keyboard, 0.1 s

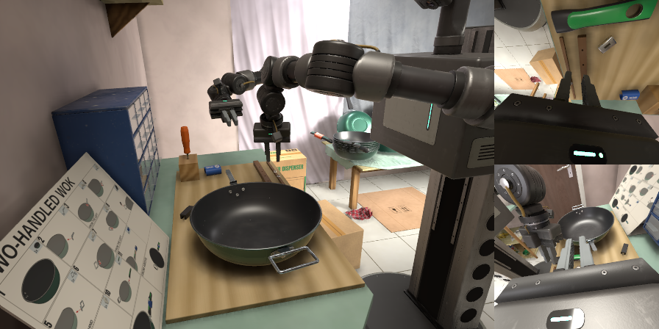R -59 228 968, 26 28 -93, -96 0 -27, 12. L 69 345 933, 4 96 28, -99 0 14, 20. Base. Camera 475, -2 36 93, 100 5 0

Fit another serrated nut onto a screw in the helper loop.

B 0 0 -0.5
